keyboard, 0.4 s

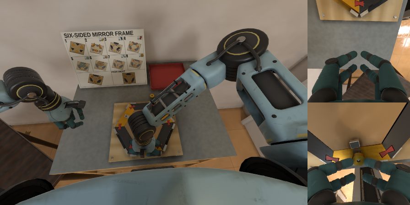R -36 548 93, -1 99 -15, 100 0 -6, 18, tips 18 -17 108, 19 17 108, -19 15 107, -19 -15 108. L -313 446 193, 0 100 0, 10 0 -99, 7, tips 19 12 131, 19 -11 131, -19 -12 131, -19 11 131. Base. Head -5 58. Camera 586, 0 85 53, 100 0 0

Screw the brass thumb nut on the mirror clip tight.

R> a14 r1 w10 e46 x15
